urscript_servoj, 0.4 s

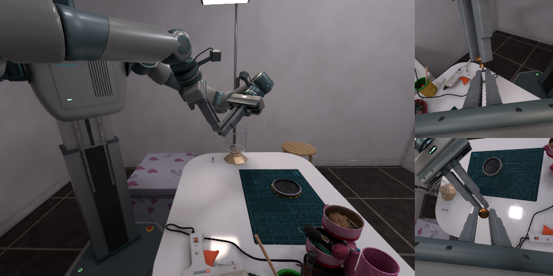R joints 94 2 -93 99 -91 55 54, 499 256 1092, 1 53 -85, 69 -62 -38, 23. L joints 21 55 -8 107 -66 87 -60, 499 287 1058, 0 -85 -53, -100 0 0, 8. Torso joints 785. Camera 925 -165 1272, -69 62 -36, 68 74 -3
servoj([1.6408, 0.0324, -1.6145, 1.7197, -1.5929, 0.9659, 0.9506]) # right
rq_move(209) # right
servoj([0.3659, 0.9551, -0.1358, 1.8759, -1.1509, 1.5118, -1.0409]) # left
rq_move(240) # left
set_torso([0.785])

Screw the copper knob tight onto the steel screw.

servoj([1.6351, 0.0340, -1.6087, 1.7185, -1.5889, 0.9693, 1.9916]) # right
rq_move(255) # right
servoj([0.3649, 0.9552, -0.1337, 1.8757, -1.1508, 1.5094, -1.0407]) # left
rq_move(255) # left
